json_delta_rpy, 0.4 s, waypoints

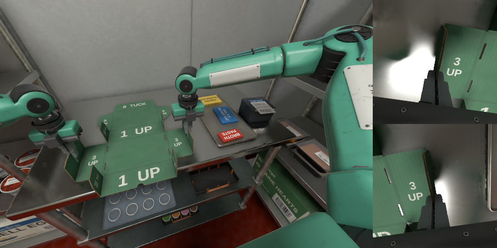R 557 -167 62, 0 0 -100, -2 -100 0, 2. L 564 242 60, -1 0 -100, -3 -100 0, 2. Base. Head -18 40. Camera 136 -26 468, 73 -24 -65, -31 -95 0

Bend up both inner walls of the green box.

{"right": {"position": {"x": -0.3, "y": 9.6, "z": 26.6}, "rotation": {"roll": -0.9, "pitch": -0.2, "yaw": -0.1}, "grip": 0.00}, "left": {"position": {"x": 0.5, "y": -10.4, "z": 26.3}, "rotation": {"roll": 0.6, "pitch": -0.1, "yaw": -0.5}, "grip": 0.00}, "base": {"forward": 0.0, "left": -0.2, "turn_left": 0.0}}
